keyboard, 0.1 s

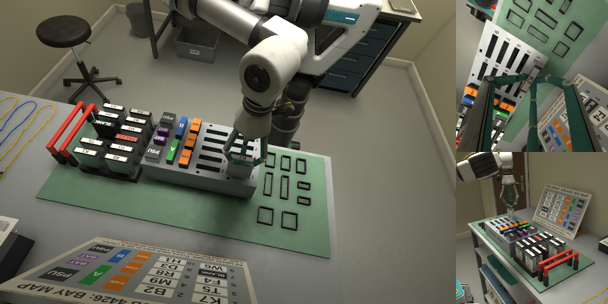R 90 532 328, 0 100 0, -17 0 -99, 7, tips 0 -15 199, 3 7 196, -4 7 197. Base. Camera 1538, 8 83 55, 100 -10 0

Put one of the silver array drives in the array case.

> f13 z26
